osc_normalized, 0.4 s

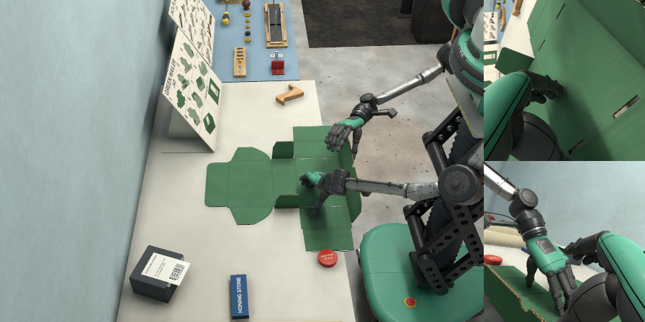R 369 -23 908, 28 72 -63, 58 40 71, 96, tips 14 -13 122, 21 106 124, 4 106 125, -13 107 122, -28 104 102. L 479 87 813, 36 -2 -93, 1 100 -2, 96, tips 15 15 122, 20 -107 123, 4 -106 125, -13 -107 122, -28 -104 102. Base. Camera 661 1236 2085, 2 -72 -69, -100 0 -4

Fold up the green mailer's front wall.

[0.369, 0.003, -0.094, -0.130, 0.363, -0.122, -0.79, 0.000, 0.009, 0.000, 0.000, 0.000, 0.000, 0.000, 0.000, 0.000, 0.000, 0.000, 0.000, 0.000, 0.000, 0.000, 0.000, 0.000, 0.000, 0.000, 0.000, 0.000, -0.89, 0.003, -0.014, 0.008, 0.003, 0.008, 0.002, 0.000, 0.000, 0.000, 0.000, 0.000, 0.000, 0.000, 0.000, 0.000, 0.000, 0.000, 0.000]
